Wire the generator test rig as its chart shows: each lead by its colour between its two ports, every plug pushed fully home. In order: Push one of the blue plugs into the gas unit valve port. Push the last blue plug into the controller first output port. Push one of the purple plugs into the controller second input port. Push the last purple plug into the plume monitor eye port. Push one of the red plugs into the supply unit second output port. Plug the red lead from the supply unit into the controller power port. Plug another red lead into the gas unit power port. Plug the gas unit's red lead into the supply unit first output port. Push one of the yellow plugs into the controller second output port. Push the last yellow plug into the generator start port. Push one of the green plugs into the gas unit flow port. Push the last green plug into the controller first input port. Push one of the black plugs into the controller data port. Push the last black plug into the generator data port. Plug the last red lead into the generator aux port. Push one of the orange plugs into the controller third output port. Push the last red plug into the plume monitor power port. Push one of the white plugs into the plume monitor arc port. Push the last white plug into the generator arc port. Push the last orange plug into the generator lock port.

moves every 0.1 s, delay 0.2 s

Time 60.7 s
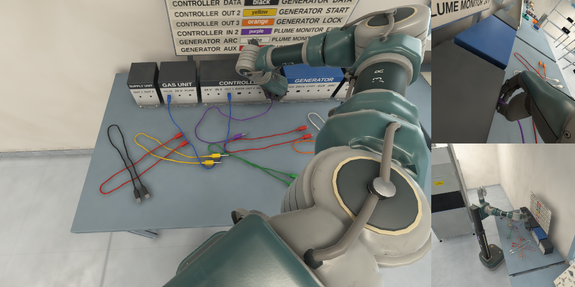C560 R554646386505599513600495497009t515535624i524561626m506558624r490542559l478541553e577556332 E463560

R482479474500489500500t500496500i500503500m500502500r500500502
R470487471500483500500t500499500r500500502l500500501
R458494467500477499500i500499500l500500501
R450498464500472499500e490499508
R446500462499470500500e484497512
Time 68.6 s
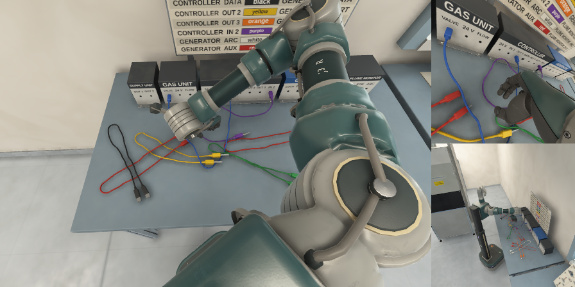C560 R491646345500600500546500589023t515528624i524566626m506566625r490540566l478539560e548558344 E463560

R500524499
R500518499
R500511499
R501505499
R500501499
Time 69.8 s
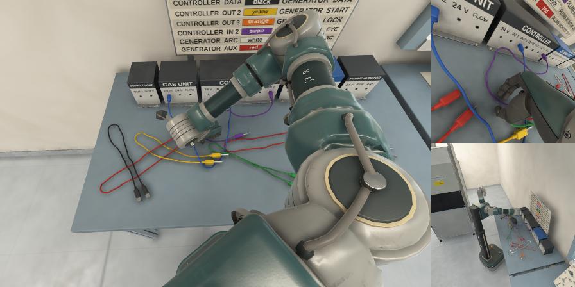C560 R491658346500600500554500584017t515530625i524561626m506562625r490540566l478539560e543565344 E463560

Rt500506500i500494500m500495500
Rt500507500i499493500m500495500
Rt500507499i499493499m500495500
Rt501507500i500493499m500495500
Rt501507500m500495500
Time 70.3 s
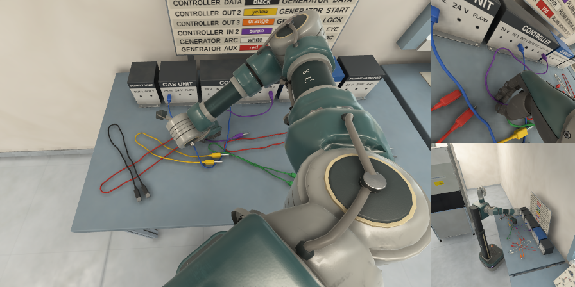C560 R491658346500600500554500584004t514535625i524553626m506555625r490540566l478539560e543565344 E463560

Rt500507499m500494499
Rt500508499m500495499
Rt500507497i499498499m500497498
Rt501512496i498497499m500495497r500500498l501500498
Rt501516494i498495498m499493496r500500497
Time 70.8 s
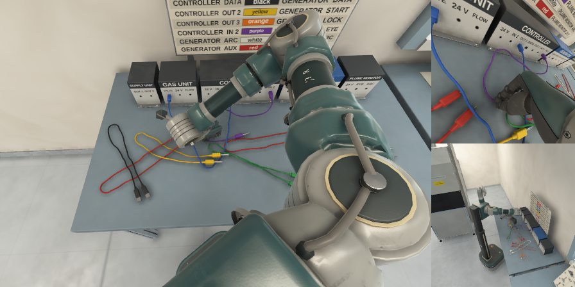C560 R491658346500600500554500584000t515539626i524547624m506550626r490540566l478539560e543565344 E463560

Rl501500497
Rr500500497l501500497
R500501499r500500497
R499501500r500500497l501500498
R496501503r500500497l500500498
R492502507l500500498
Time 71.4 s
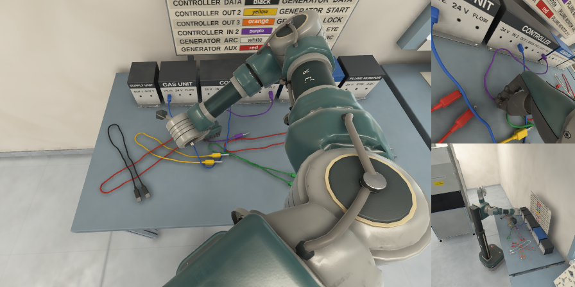C560 R491658346500600500554500584000t513541625i524545624m506550626r490540562l479539556e543565344 E463560

R489502509r500501497l500500498
R488503510l500501498e488499501
R488503509
R492503506r500501498
R495503503l500501499
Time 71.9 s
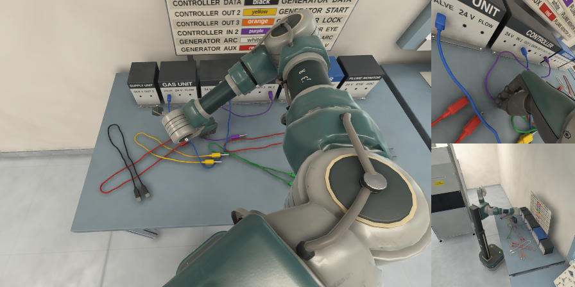C560 R487658350500600500554500584000t513541625i524545624m506549626r490541558l479539553e540565345 E463560

Rr499501499
Rr499502499l500501499
hold
Rl500501500
R498503500
R496503502
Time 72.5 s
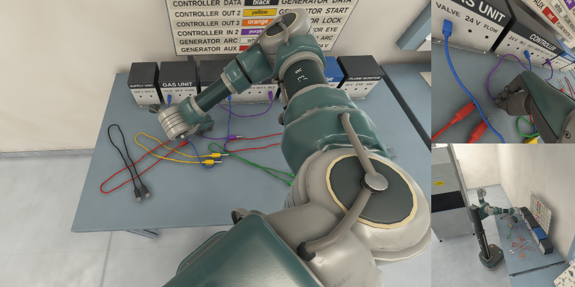C560 R485658352500600500554500584000t513542625i524545624m506549626r490543556l478541551e538564345 E463560

R494503505
R490503508
R485504512500500500500
R482504515
R480504517
